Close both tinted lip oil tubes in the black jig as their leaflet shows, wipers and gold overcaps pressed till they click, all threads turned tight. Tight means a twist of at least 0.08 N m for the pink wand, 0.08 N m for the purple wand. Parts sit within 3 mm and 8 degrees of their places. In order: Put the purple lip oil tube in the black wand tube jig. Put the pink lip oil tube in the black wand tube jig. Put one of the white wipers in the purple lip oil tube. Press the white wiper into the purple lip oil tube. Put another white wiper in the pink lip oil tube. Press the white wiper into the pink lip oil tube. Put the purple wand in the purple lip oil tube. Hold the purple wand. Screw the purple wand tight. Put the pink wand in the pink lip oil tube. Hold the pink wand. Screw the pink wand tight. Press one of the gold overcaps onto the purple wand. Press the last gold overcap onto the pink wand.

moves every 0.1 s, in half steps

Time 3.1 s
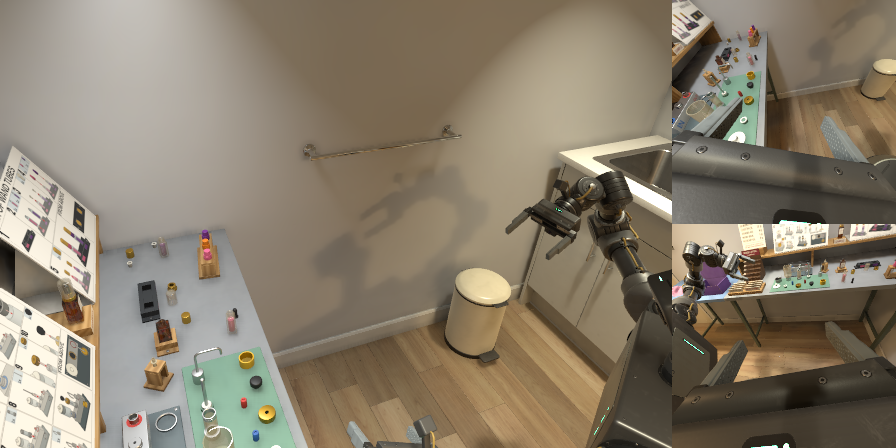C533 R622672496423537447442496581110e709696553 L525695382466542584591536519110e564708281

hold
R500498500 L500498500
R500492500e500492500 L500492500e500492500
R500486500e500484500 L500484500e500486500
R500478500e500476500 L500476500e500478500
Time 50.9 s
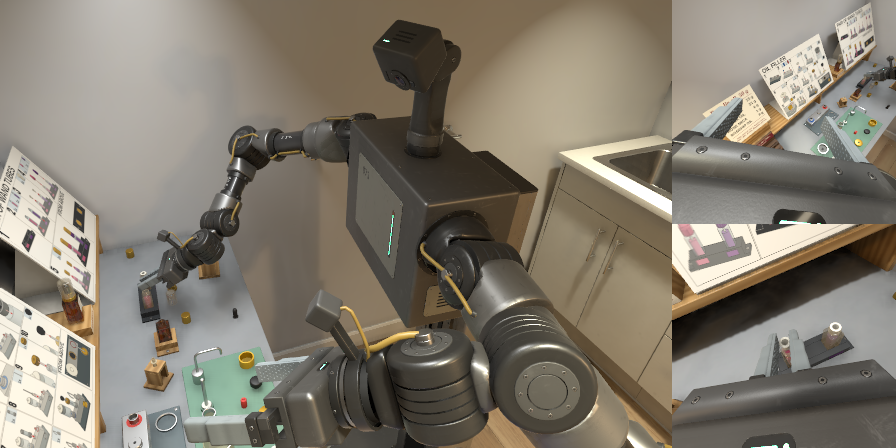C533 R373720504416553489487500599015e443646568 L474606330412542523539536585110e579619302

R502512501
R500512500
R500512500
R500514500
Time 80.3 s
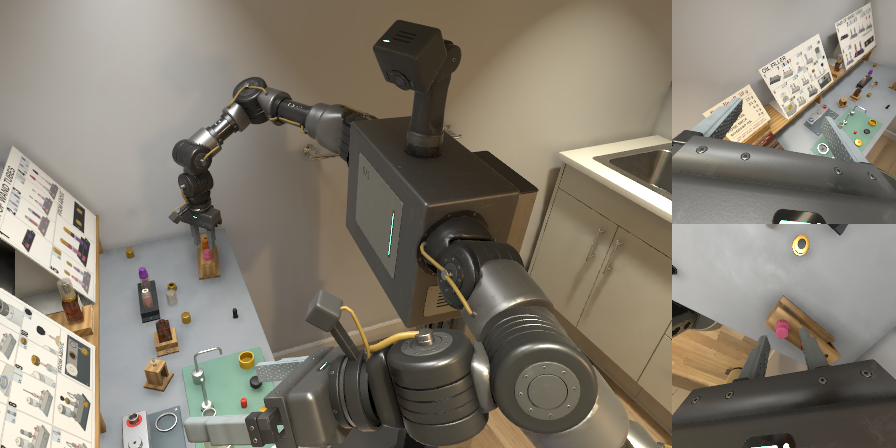C533 R407718547500600500407500536042e446616580 L474606330412542523539536585110e579619302

Re506502505
hold
hold
hold
R501518498
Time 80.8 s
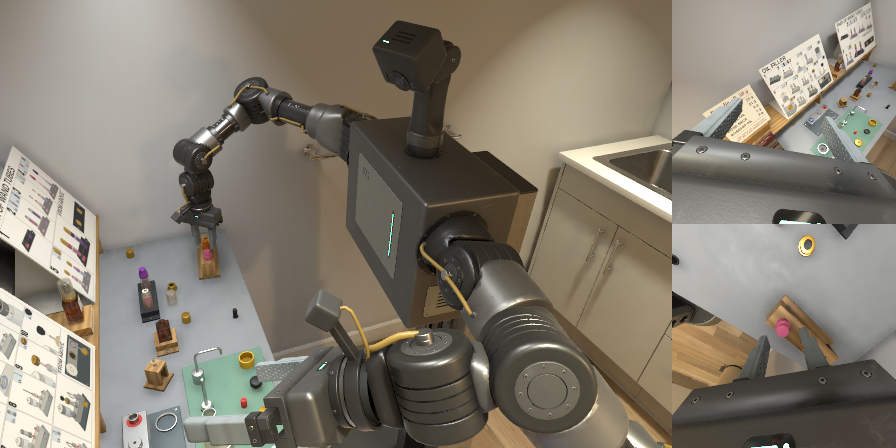C533 R407718548500600499405500533042e447616581 L474606330412542523539536585110e579619302

R501536498503500500500
R501546498
R500540497
R500532500
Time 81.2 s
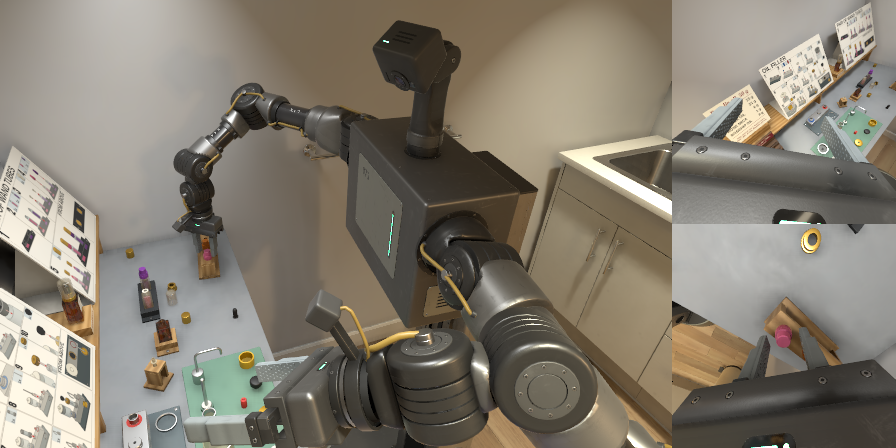C533 R407725547500600501405500533042e444620578 L474606330412542523539536585110e579619302

R500520500
R500512500
hold
R500500500
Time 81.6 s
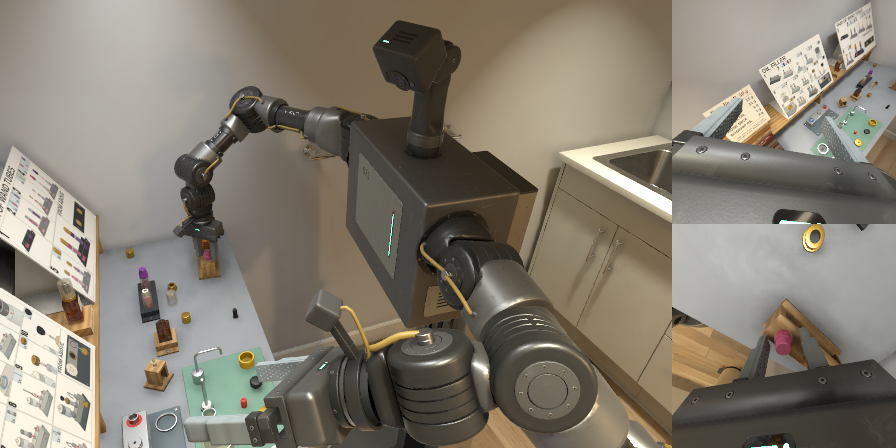C533 R407729547500600501405500533042e444622578 L475606330412542523539536585110e579619302

R500498500499500502460
R502500501500500500460
R502500501500500500460
R500500500500500500471
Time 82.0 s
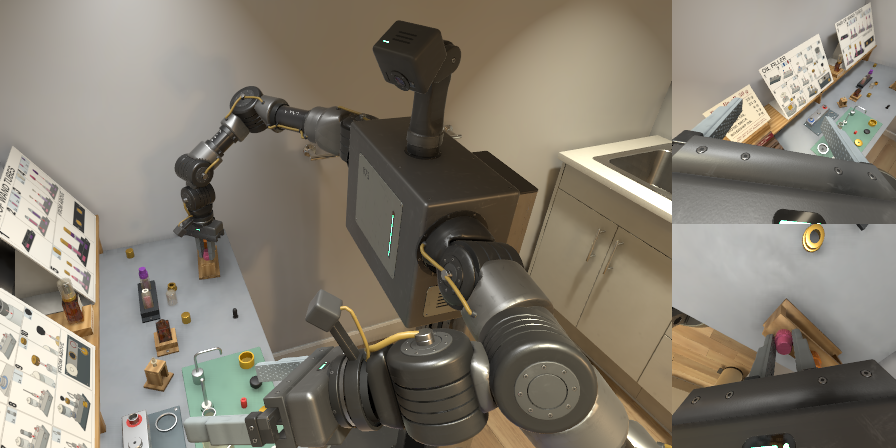C533 R407729547500600501405500533023e444622578 L474606330412542523539536585110e579619302

hold
hold
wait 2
R501474498
R501446498
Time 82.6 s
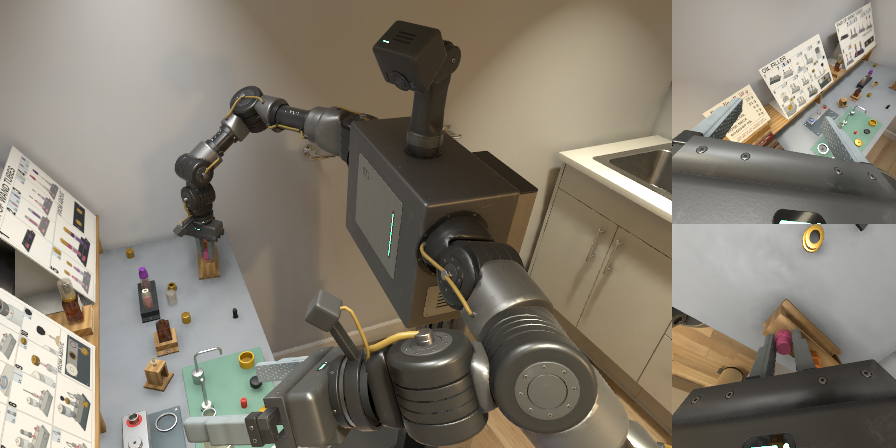C533 R407728547500600500405500533023e444621578 L474606330412542523539536585110e579619302

R498418499
R494410492
R473430464
R453462436e453476438
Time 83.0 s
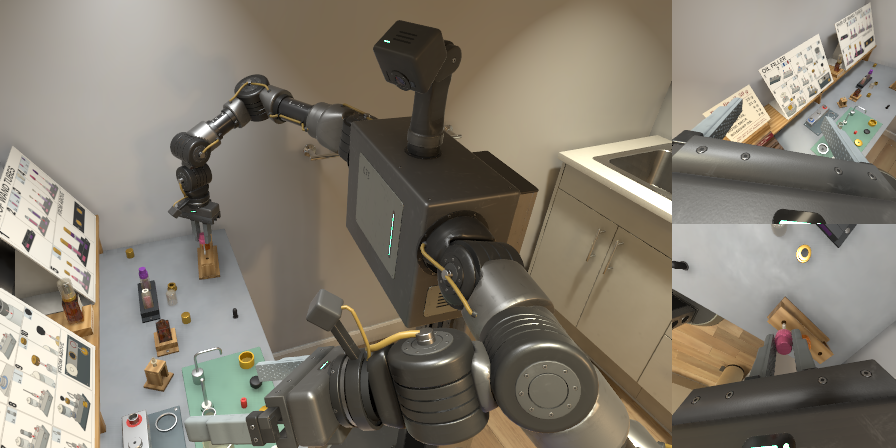C533 R406712546499600500406499533023e446614580 L475606330412542523539536585110e579619302

R437488417
R432496410
R435500413
R435498413
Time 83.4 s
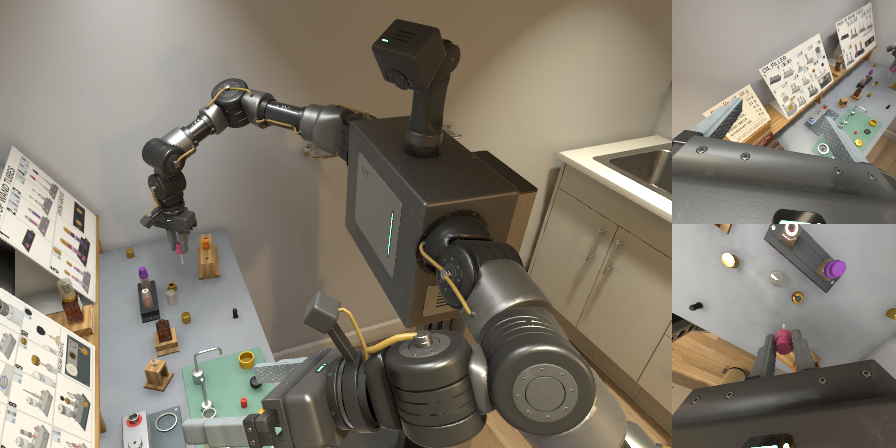C533 R392710527501600500405500533023e433612562 L474607330412542523539536585110e579619302

R437500417
R437500417
R442500424
R451502431
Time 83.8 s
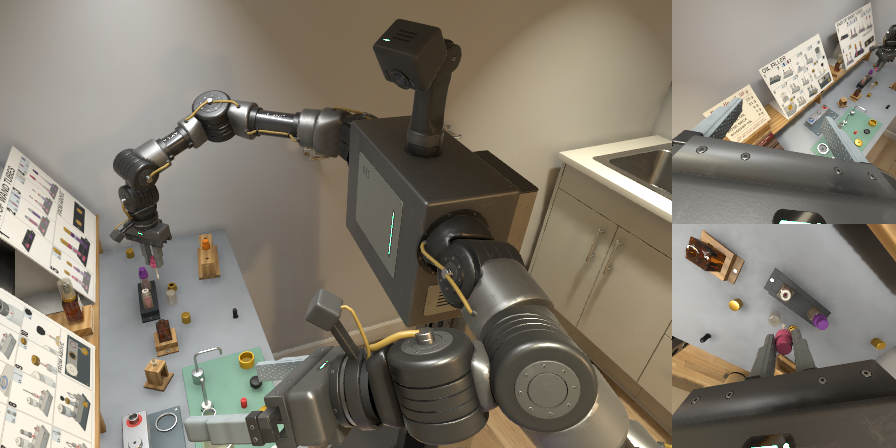C533 R379710511500600500405500533023e426615542 L474606330412542523539536585110e579619302

R465506452
R478508470
R491508489
R497504497
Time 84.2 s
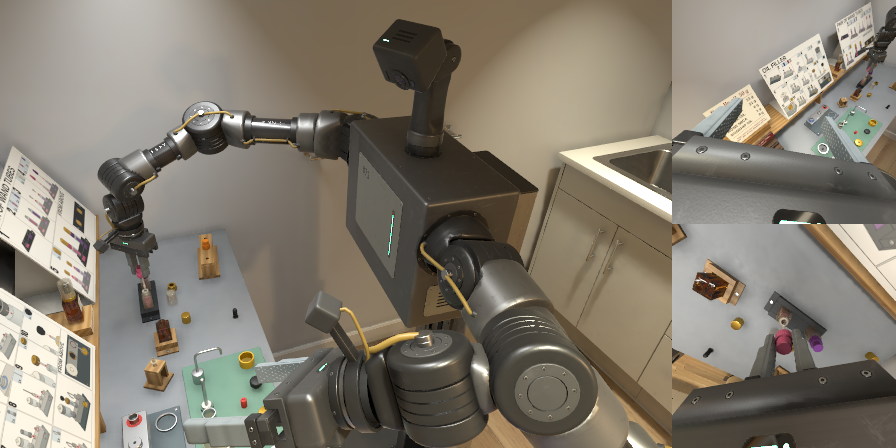C533 R374711504500600500405500533023e423617531 L474607330412542523539536585110e579619302

hold
hold
hold
R501508498
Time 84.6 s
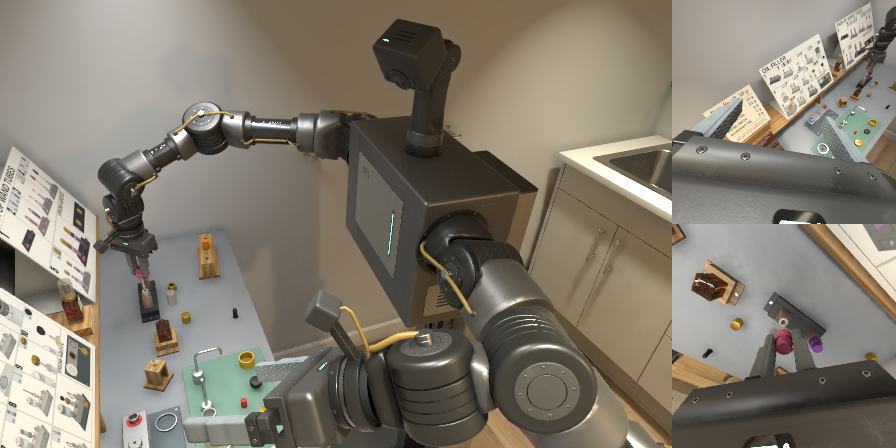C533 R374711504500600500405500533023e423617531 L474606330412542523539536585110e579619302

R501518498
R500532500
R497540500
R500546500
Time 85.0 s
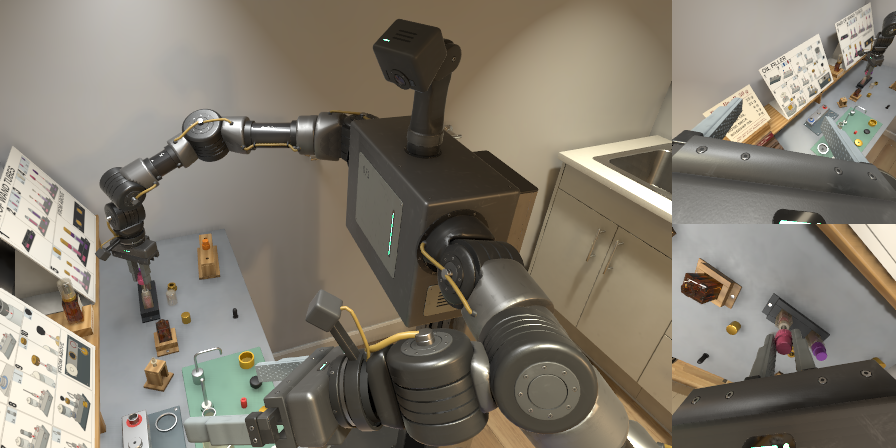C533 R374718504500600500405500533023e423621529 L474606330412542523539536585110e579619302

R501546498
R500540500
R500528500
R500520500
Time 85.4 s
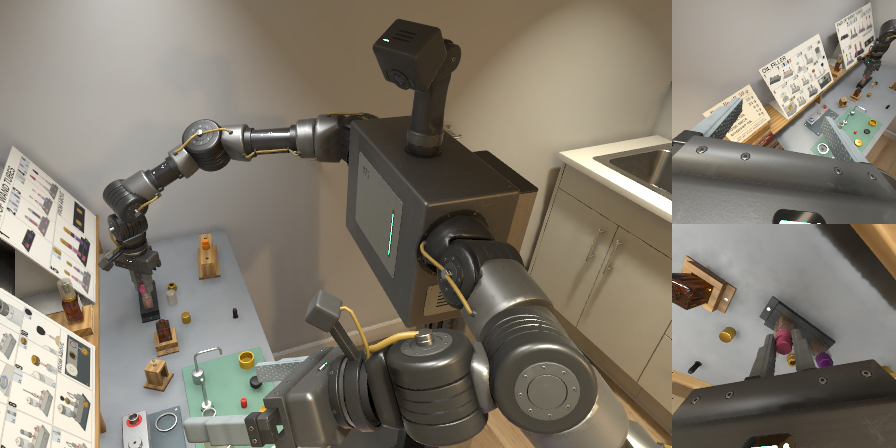C533 R374725504500600500405500533023e424626527 L474606330412542523539536585110e579619302

R500512500500508500500
R500506500500546500500
R500502500500588500500
R499502502499614502500
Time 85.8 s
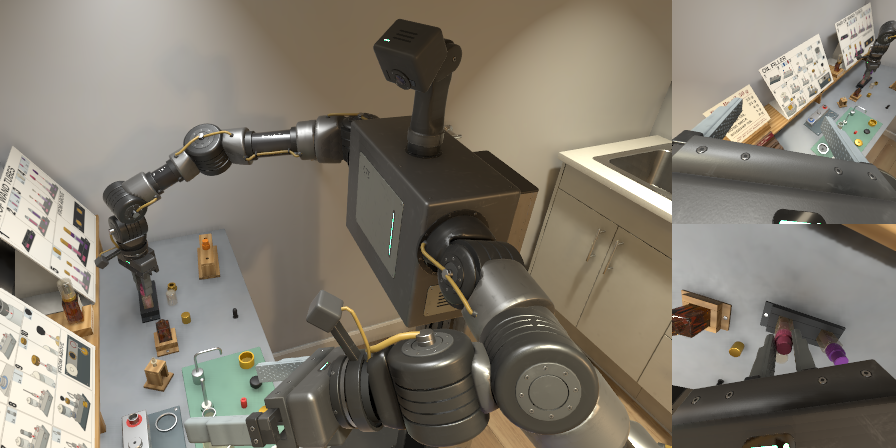C533 R374726503500600500425500566023e424629526 L475606330412542523539536585110e579619302

R500502500500620500500
R500502500500622500500
R500502500500622500500
R500502500500620500500
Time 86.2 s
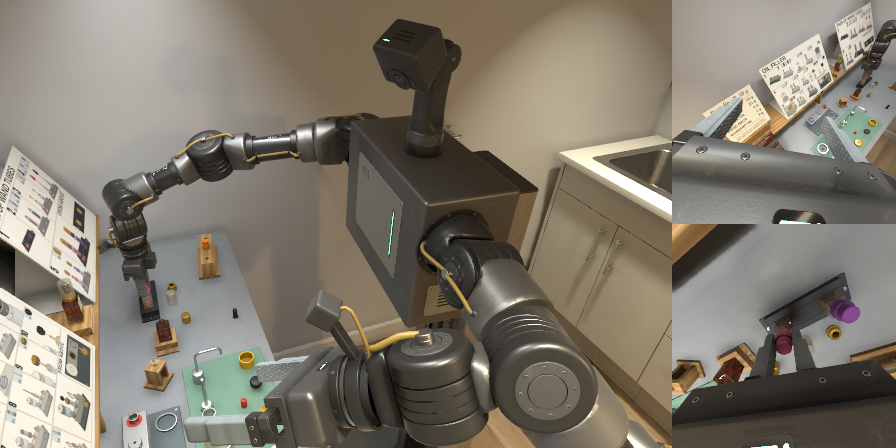C533 R374726504500600500500500600023e425633527 L474606330412542523539536585110e579619302

R500502500500620500500
R498502499500618500500
R498502499500620500500
R500502497500622500500
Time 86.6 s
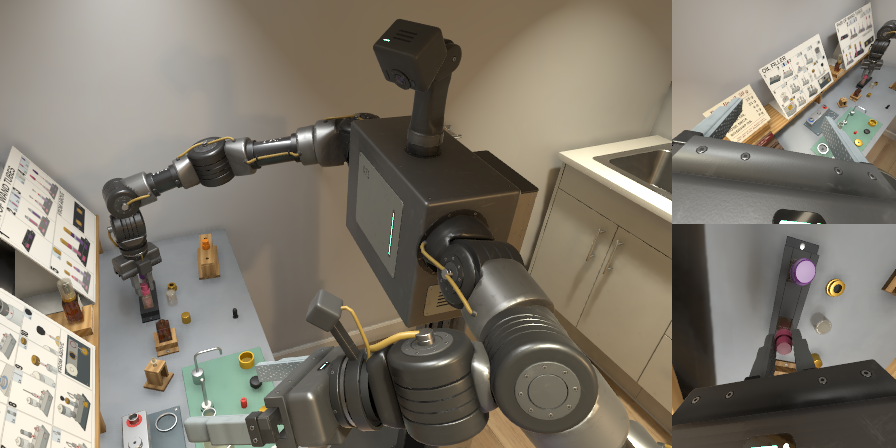C533 R374726504501600500574499568023e425637526 L475606330412542523539536585110e579619302

R500502497499620502500
R498502499499620502500
R498502499499618502500
R498502499500618500500
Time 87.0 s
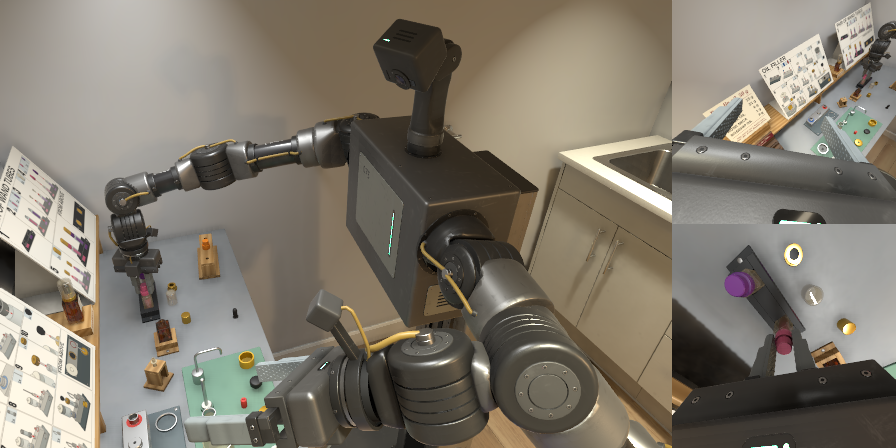C533 R374726504500600500600500491023e426640526 L475606330412542523539536585110e579619302

R498502499500620500500
R498502499500620500500
R498502499499620502500
R498502499499618502500
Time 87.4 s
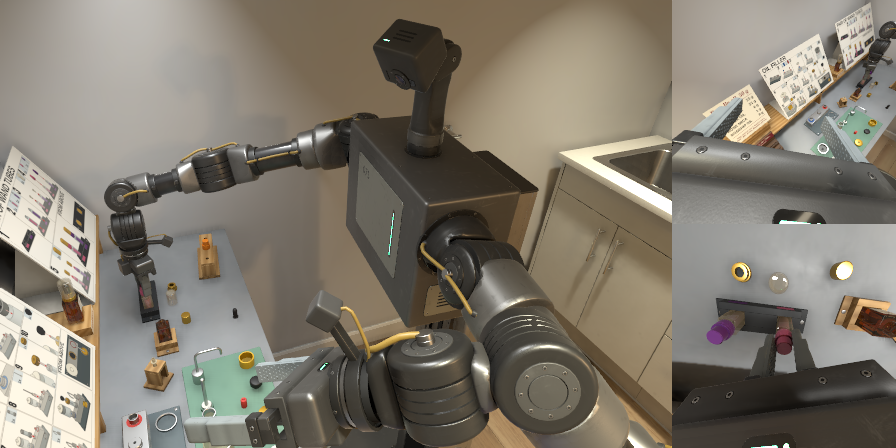C533 R374726503500600500560500420023e427643526 L475606330412542523539536585110e579619302

R500504500500620500500
R500502500500620500500
R500502500500614500500
R500502500500574500500
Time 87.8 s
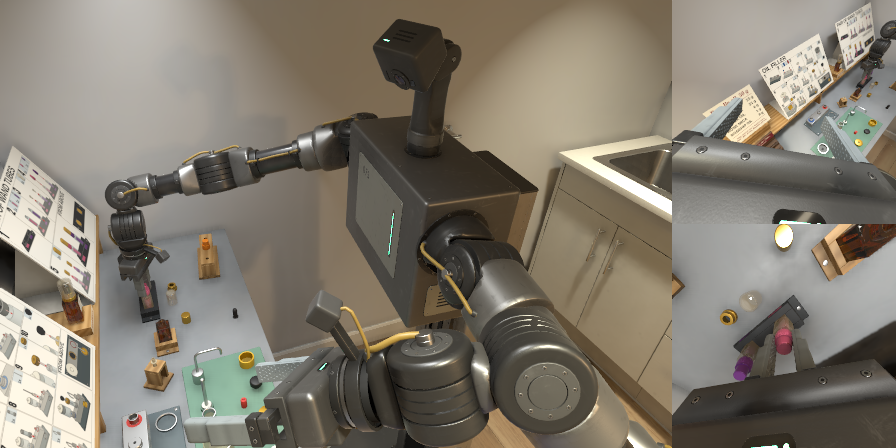C533 R374726504500600500485500401023e428645526 L474607330412542523539536585110e579619302

hold
hold
hold
R498502499498500499510
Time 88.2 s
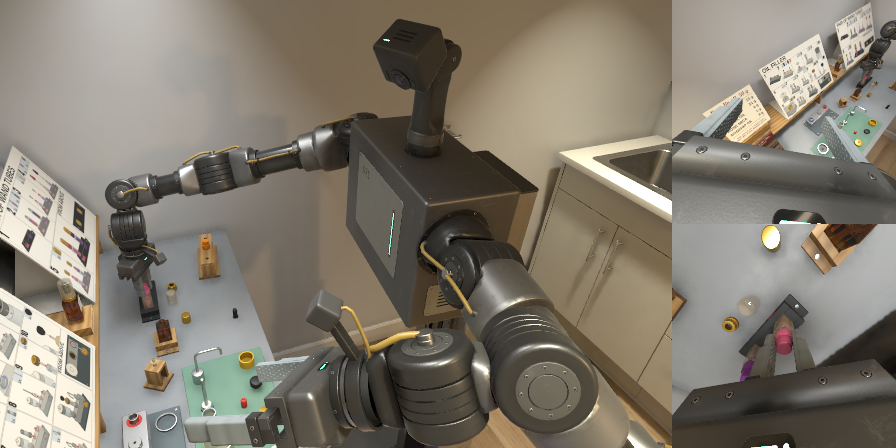C533 R374726504500600500479500402023e428645526 L475606330412542523539536585110e579619302

hold
R498500499500498500500
hold
hold
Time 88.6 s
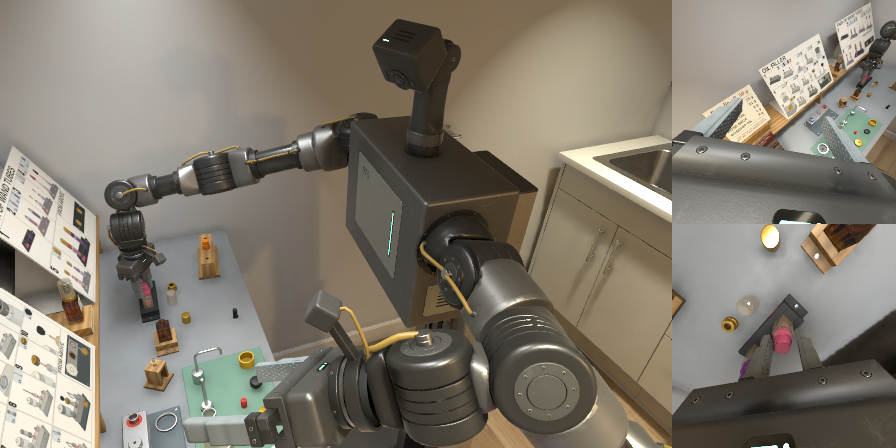C533 R374727503500600500479500402033e427645525 L474607330412542523539536585110e579619302

hold
R502498501500476500500
R500500500500432500500
R500500500500398500500
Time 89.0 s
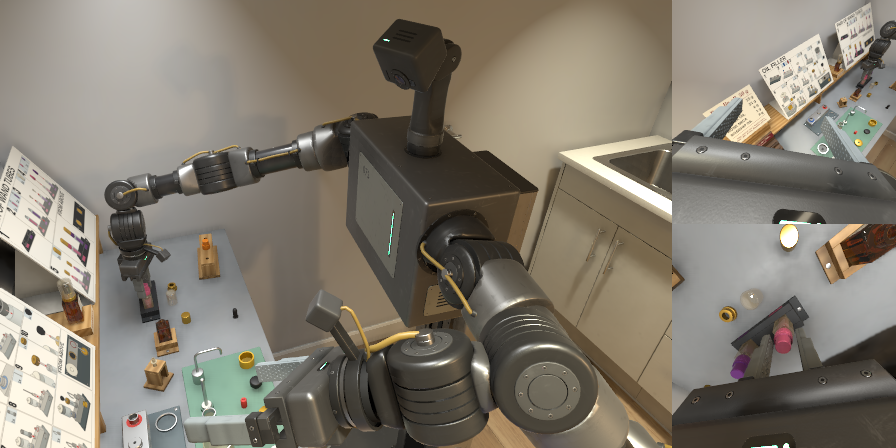C533 R374726504500600500498500400033e427644525 L475606330412542523539536585110e579619302

R500500500498384499500
R500500500498384499500
R500500500500384500500e496484505
R500500500499384502500
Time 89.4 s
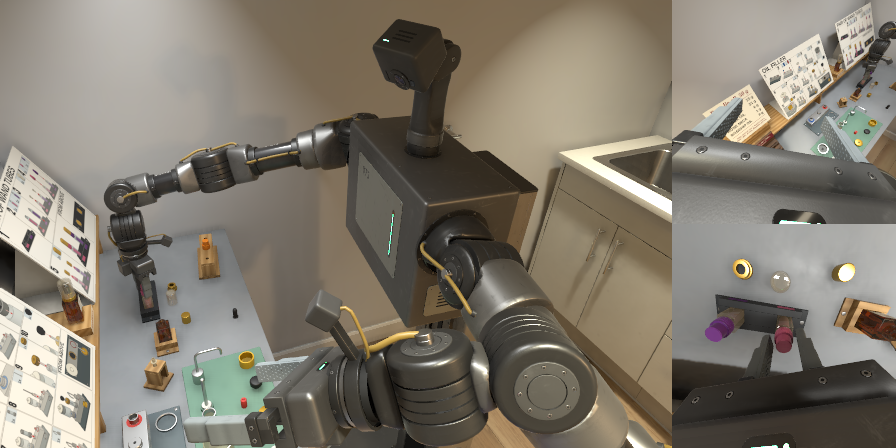C533 R374727503500600500578500437033e427642525 L474607330412542523539536585110e579619302

R502500501500382500500
R499498502500382500500
R500500500500382500500
R500500500500384500500
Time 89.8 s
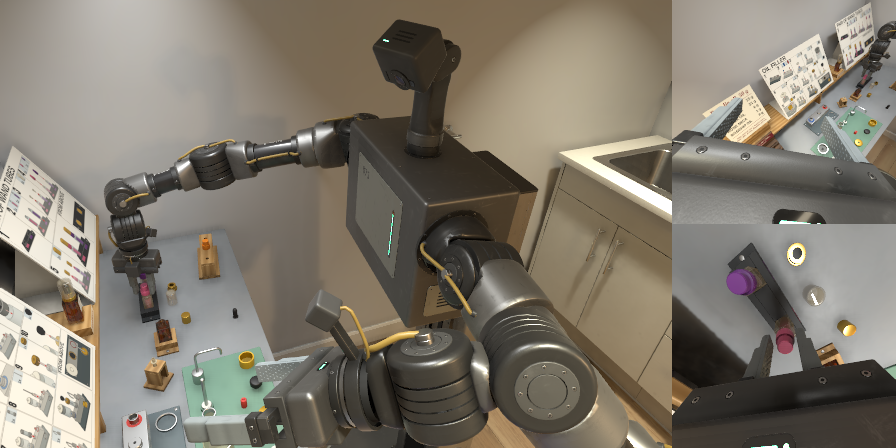C533 R374727504500600500600500504033e426640526 L474606330412542523539536585110e579619302

R500500500500386500500
R500498500500384500500
R500498500500382500500
R500500500500382500500
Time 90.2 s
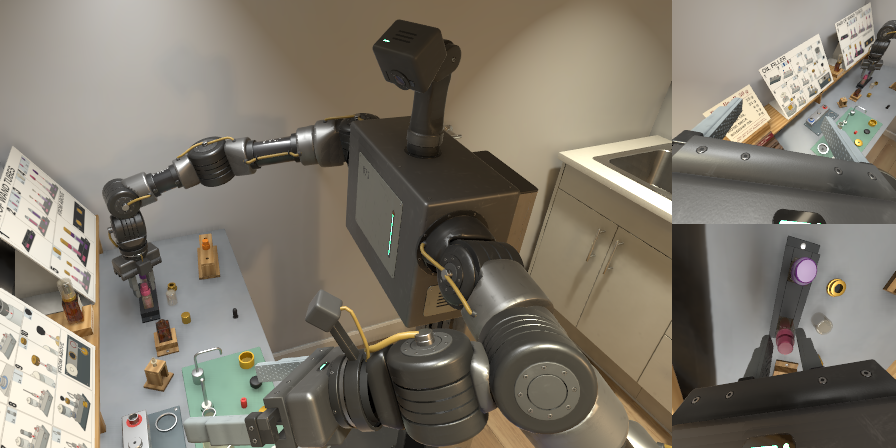C533 R374726504500600500566500575033e425637527 L474606330412542523539536585110e579619302

R500502500498384499500
R500500500498408499500
R500498500500452500500
hold
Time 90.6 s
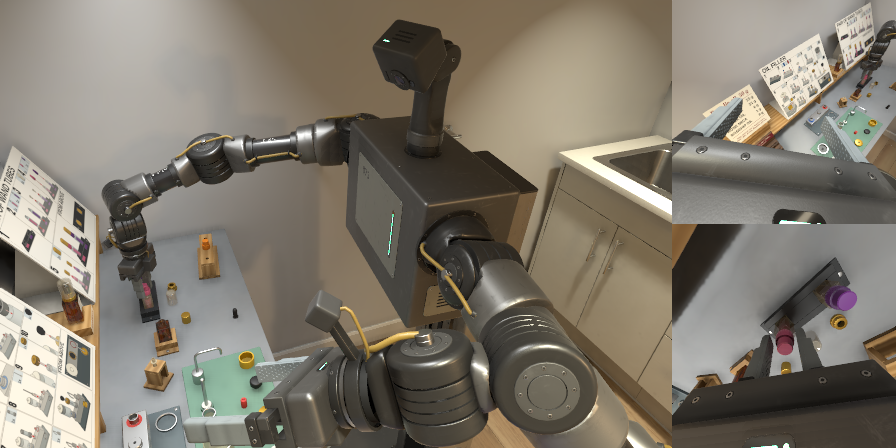C533 R374727503501600500510500599033e425635526 L474607330412542523539536585110e579619302

hold
R500500500499500502467
hold
R500500500500500500500
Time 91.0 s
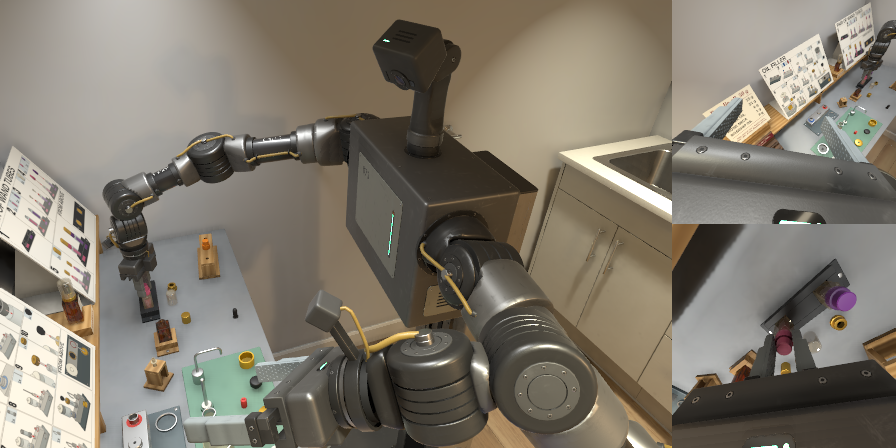C533 R374727504500600500510500599023e425635527 L474606330412542523539536585110e579619302

hold
hold
hold
R500500500500524500500
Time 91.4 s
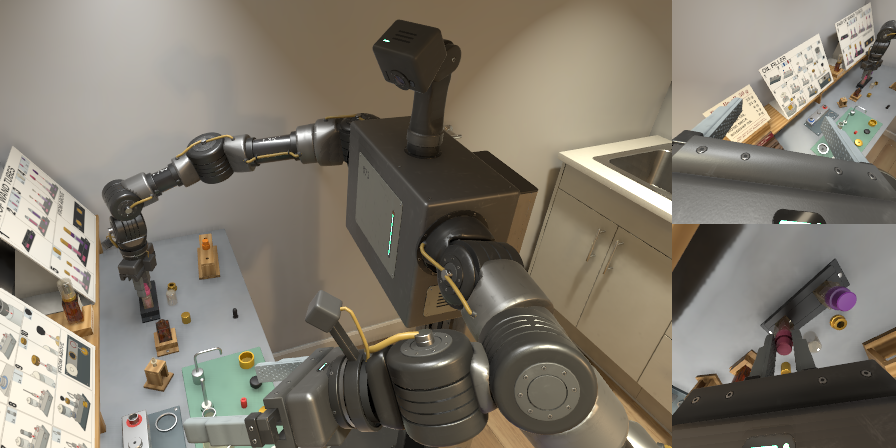C533 R374727504500600500511500599023e425635527 L474607330412542523539536585110e579619302

R500500500500566500500
R500500500500600500500
R500500500500612500500
R501500498500614500500
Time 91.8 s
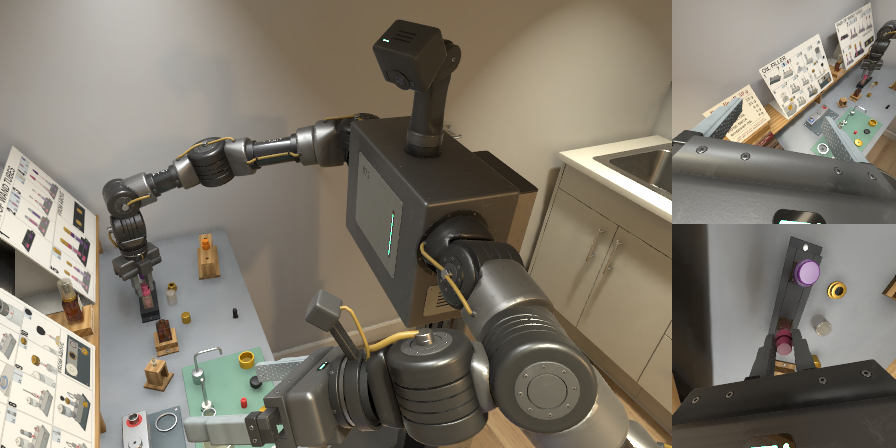C533 R374727504500600500571499571023e425637526 L474606330412542523539536585110e579619302

R501500498499616502500
R501500498499616502500
R500500500500616500500
R498502499500614500500
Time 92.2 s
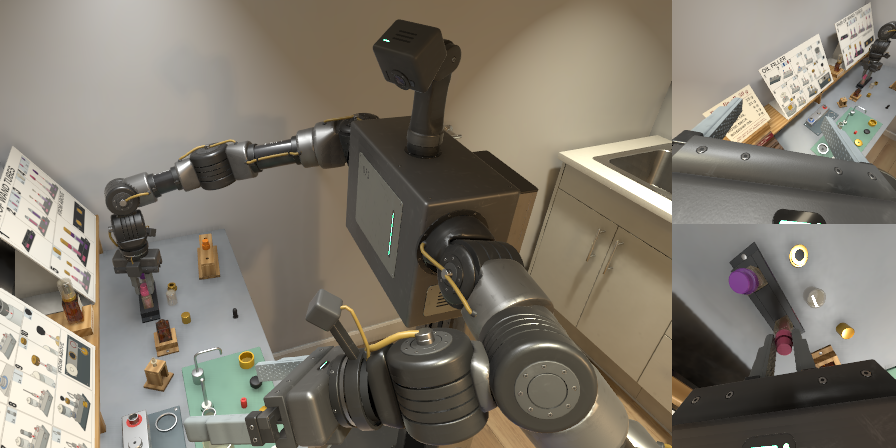C533 R374727504500600500600500498023e426640526 L474606330412542523539536585110e579619302

R498502499500614500500
R498500499499616502500
R500500500499616502500
R500500500500616500500
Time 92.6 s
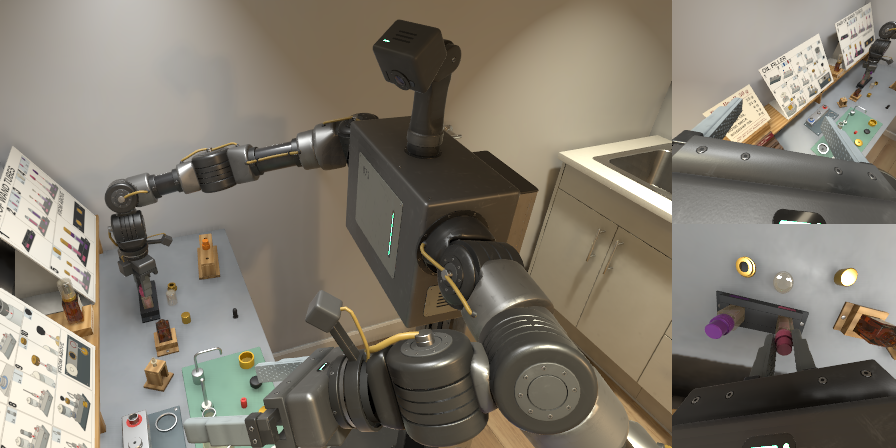C533 R374727503500600500568500427023e427643526 L474606330412542523539536585110e579619302

R500502500500614500500
R500502500500614500500
R500500500500614500500
R500500500500616500500
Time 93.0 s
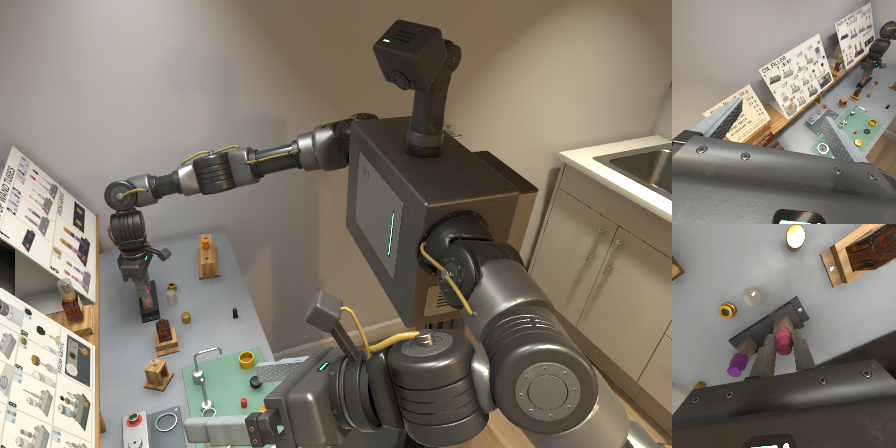C533 R374727504500600501495501400023e427644525 L474607330412542523539536585110e579619302

R500500500499614502500
R501500498499614502500
R500500500499614502500
R500502497498592499500e500498494
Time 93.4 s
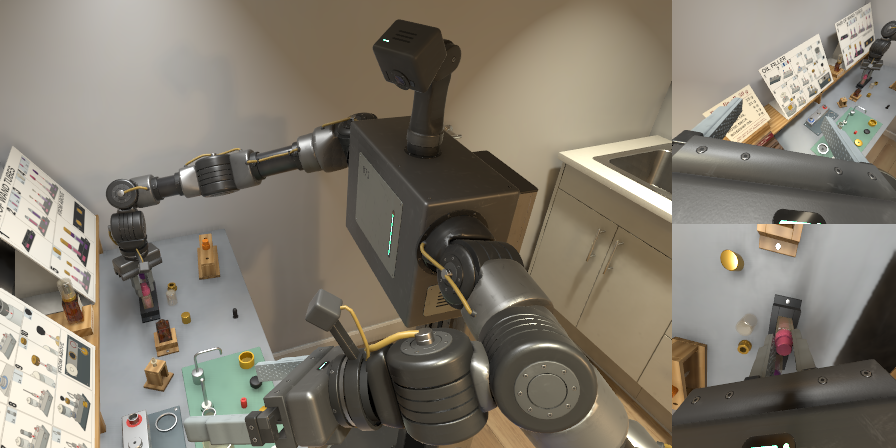C533 R374727504500600500425500433023e428647525 L474606330412542523539536585110e579619302

R498502499498548499500
R498500499500514500500
hold
hold
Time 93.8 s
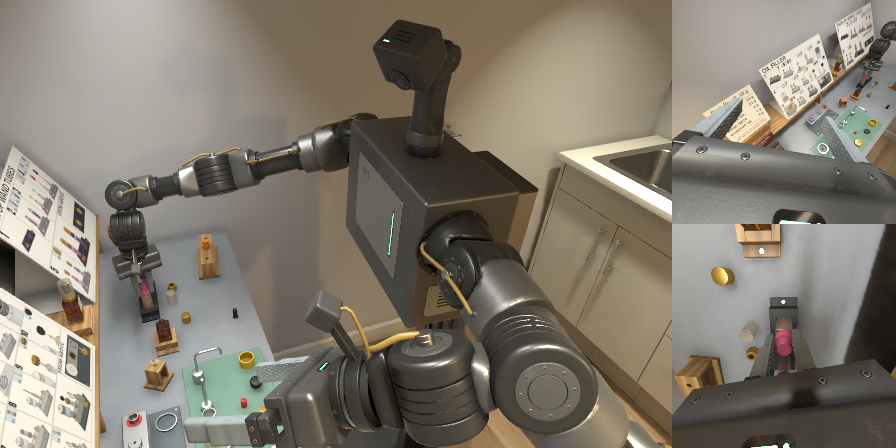C533 R374727504501600501418501443023e428646524 L474606330412542523539536585110e579619302

R500500500499500502510
hold
hold
hold
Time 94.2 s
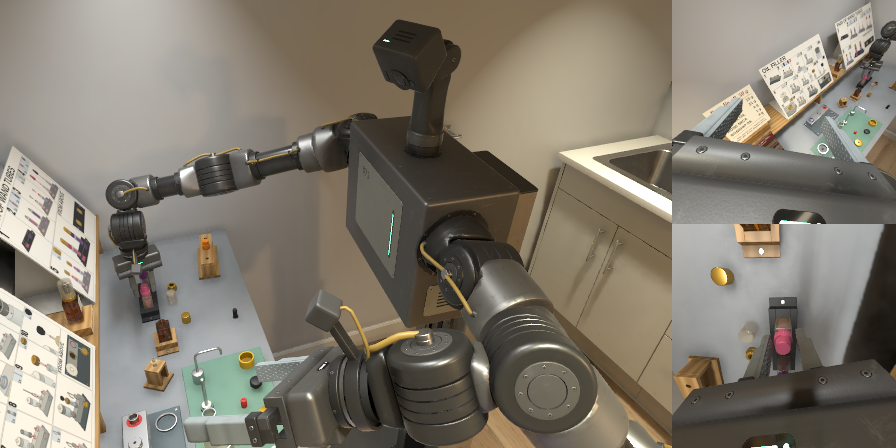C533 R374727503500600500418500443033e428646525 L474606330412542523539536585110e579619302

R500500500500492500500
R500500500500456500500
R500500500500416500500
R500500500500392500500
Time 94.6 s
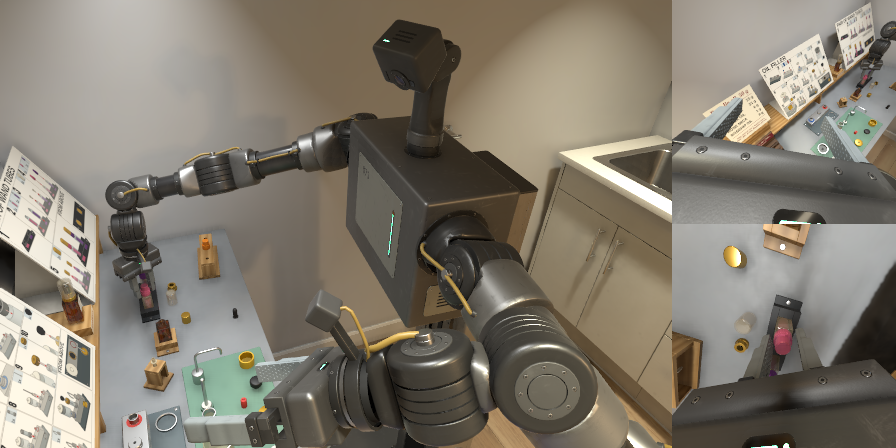C533 R374727503500600500445500416033e428646525 L474606330412542523539536585110e579619302

R500500500498390499500
R499498502498390499500
R500498500500388500500
R500500500500388500500
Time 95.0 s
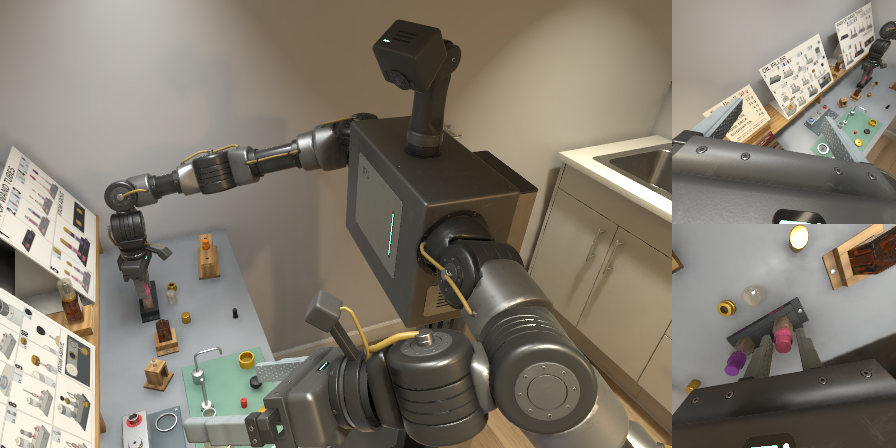C533 R374727503500600500520500402033e427644525 L474607330412542523539536585110e579619302

R500500500500388500500
R499500502500388500500
R502500501500394500500
R502500501500430500500
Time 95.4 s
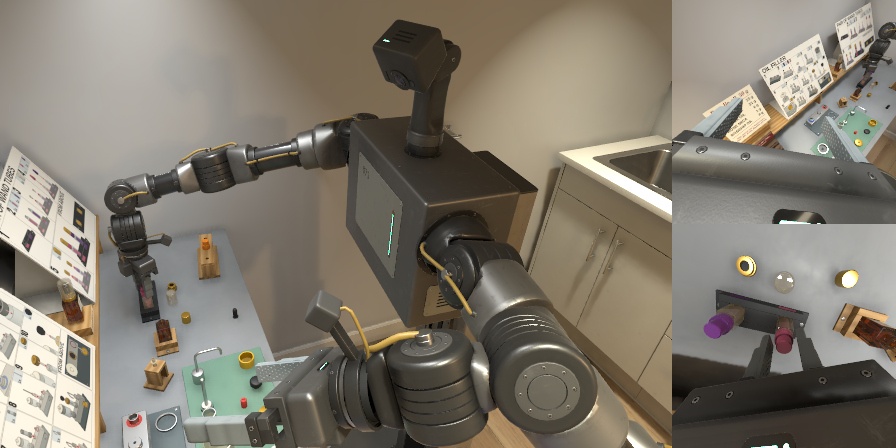C533 R374727503500600500581500441033e427642525 L474607330412542523539536585110e579619302

hold
hold
R500500500500500500467
hold
hold
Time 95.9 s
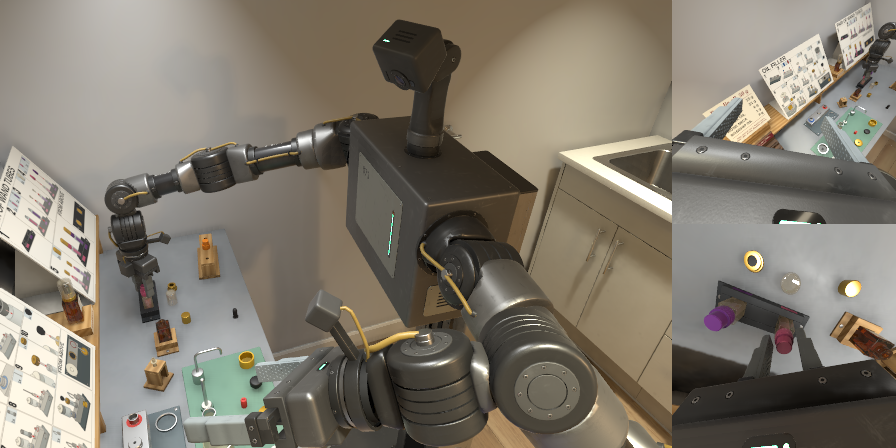C533 R374727504500600500584500446033e427642526 L474606330412542523539536585110e579619302

hold
hold
hold
R500500500500508500500
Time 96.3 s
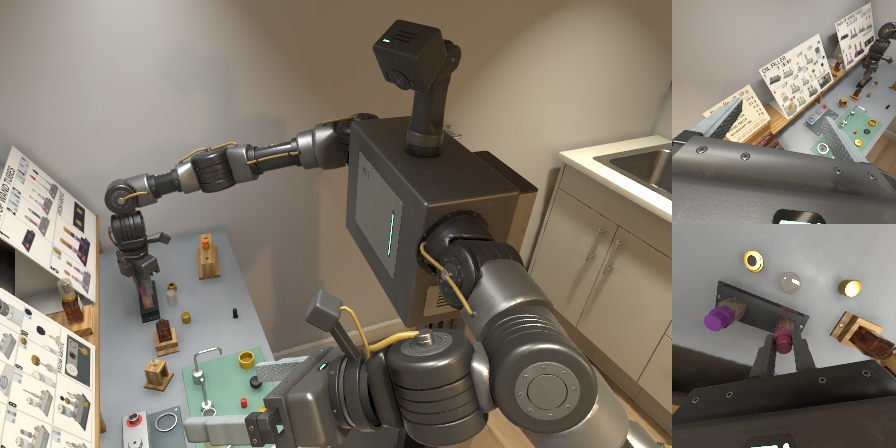C533 R374727504500600500584500445023e427642526 L474606330412542523539536585110e579619302

R500500500500544500500
R500500500500586500500
R500500500500610500500
R500500500500614500500
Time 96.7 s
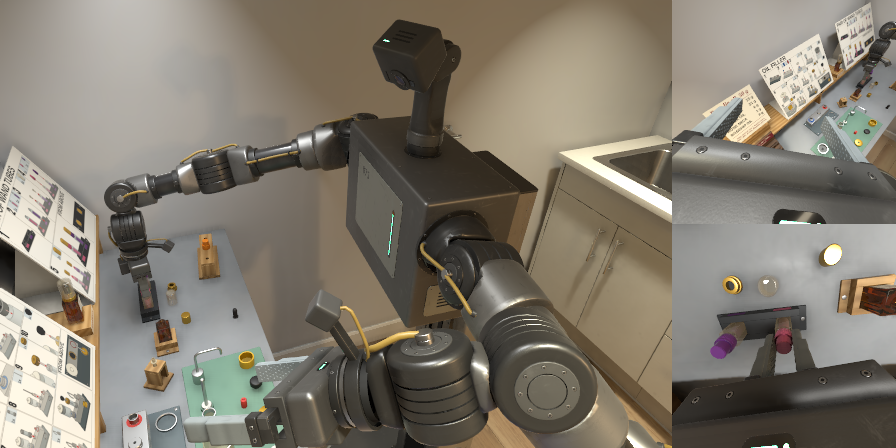C533 R374727504501600500548500413023e427643525 L474606330412542523539536585110e579619302

R500500500500616500500
R500500500500614500500
R500500500500616500500
R500500500500616500500
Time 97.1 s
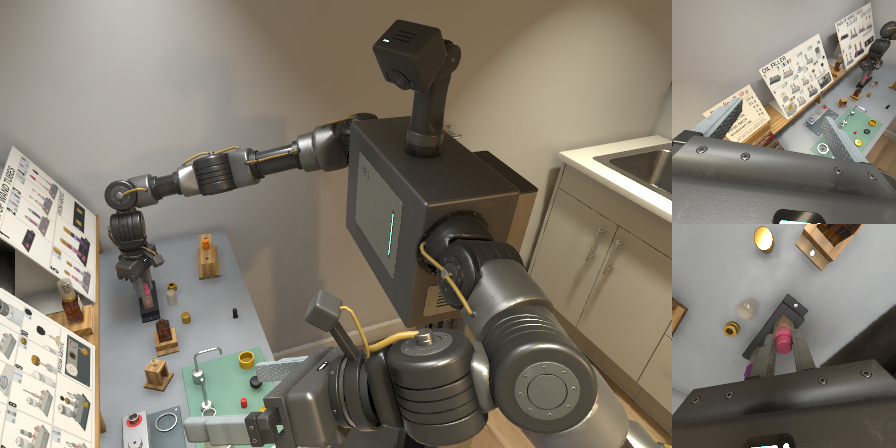C533 R374727504501600500462501408023e427645525 L474606330412542523539536585110e579619302

R498500499499614502500
R500500497499608502500e500504506
R500500500500570500500
R500500500500530500500
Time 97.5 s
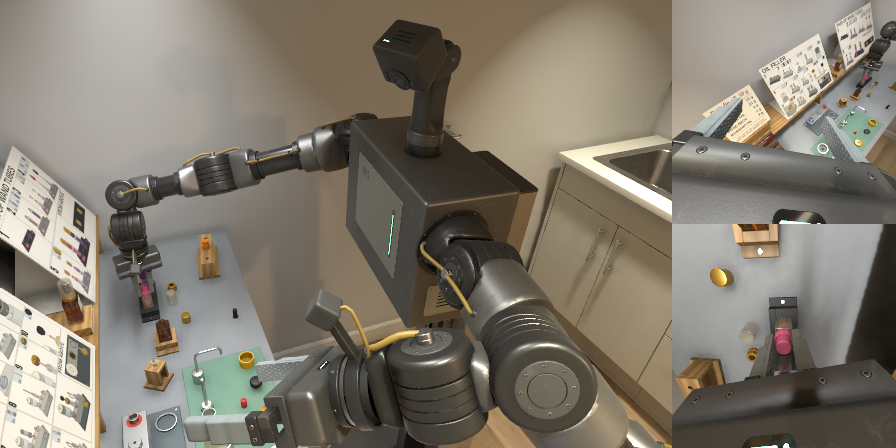C533 R374727504501600500416501446023e428646525 L474606330412542523539536585110e579619302

hold
hold
hold
R500500500500500500510
hold
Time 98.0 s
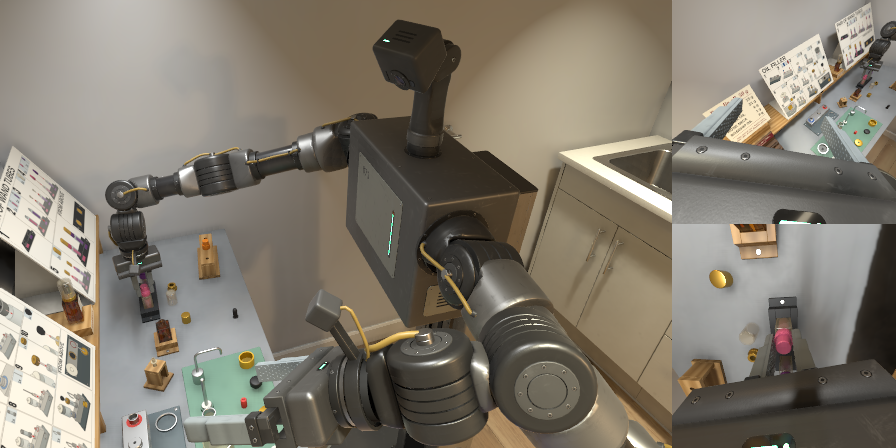C533 R374727504501600500415501447023e428646525 L474606330412542523539536585110e579619302

hold
hold
R500500500499478502500
R500500500499436502500
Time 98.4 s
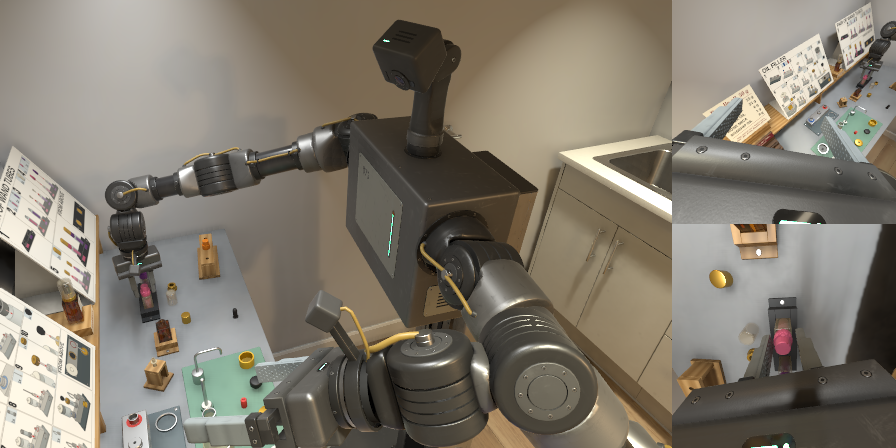C533 R374727503500600500418500443033e428646525 L474607330412542523539536585110e579619302

R500500500500404500500
R500498500500392500500
R500498500500392500500
R500500500500390500500
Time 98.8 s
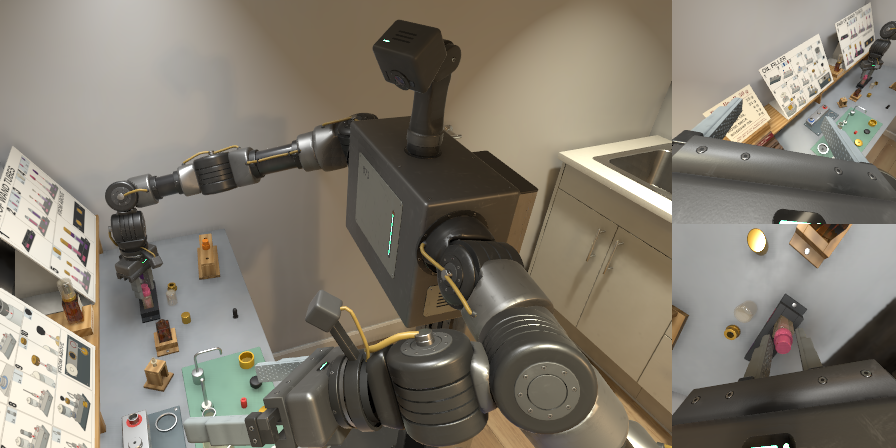C533 R374727503500600500465500406033e427645526 L474606330412542523539536585110e579619302

R500500500500390500500
R500500500500390500500
R499500502500390500500
R500500500500390500500
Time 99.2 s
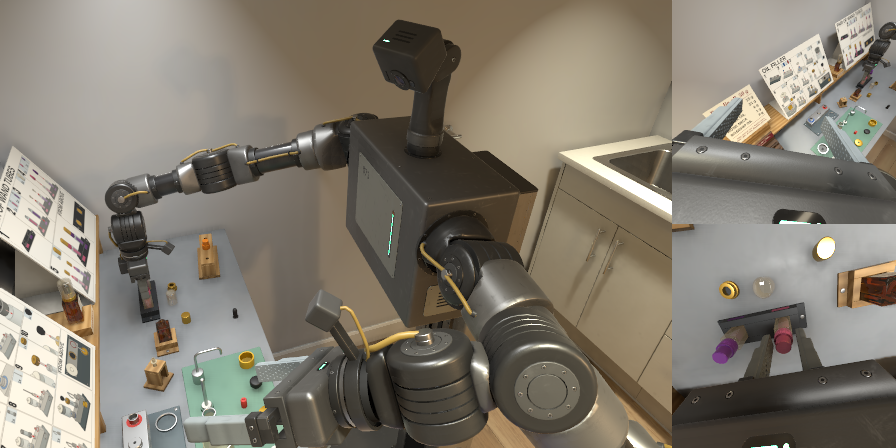C533 R374727503500600500548500412033e427643526 L474606330412542523539536585110e579619302

R502500501500390500500
R502498501500390500500
R499498502500414500500
R500500500500454500500
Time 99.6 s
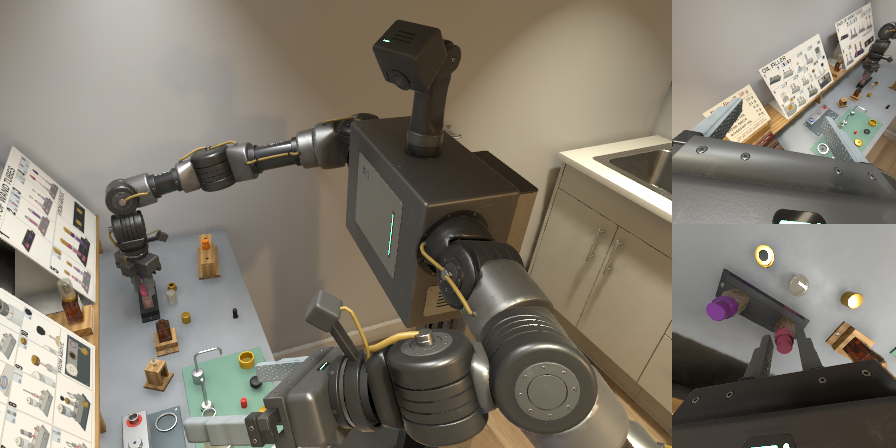C533 R374727504500600500592500460033e426641526 L474606330412542523539536585110e579619302

R501502498500486500500
R500500500
R500500500500500500467
hold
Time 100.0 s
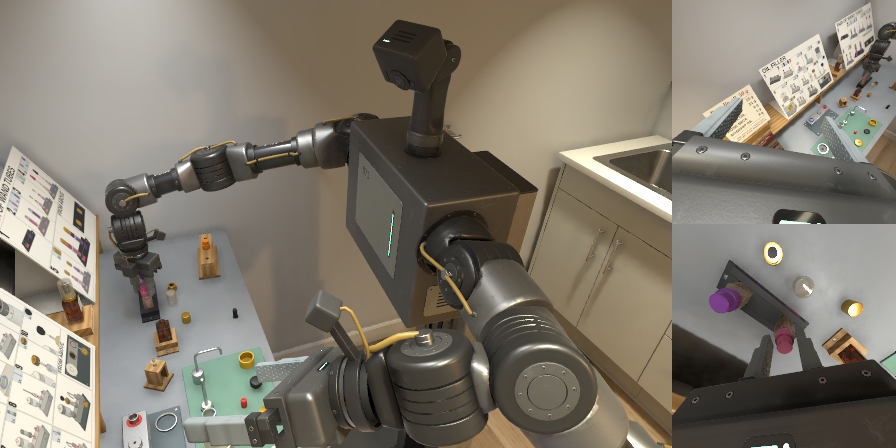C533 R374727503500600500596500472032e426641526 L474606330412542523539536585110e579619302

R500500500
hold
R500500500500524500500
R500500500500564500500
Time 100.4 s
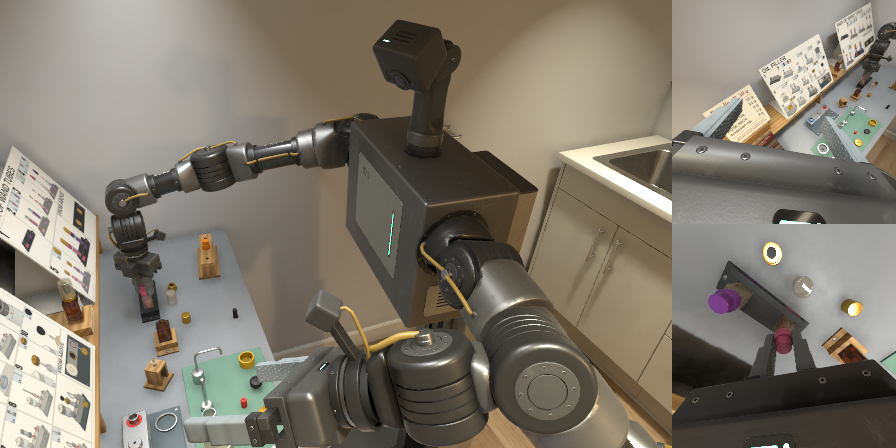C533 R374727503500600500594500467023e426641526 L474606330412542523539536585110e579619302

R500500500500596500500
R500500500500606500500
R500500500500608500500
R500500500500610500500
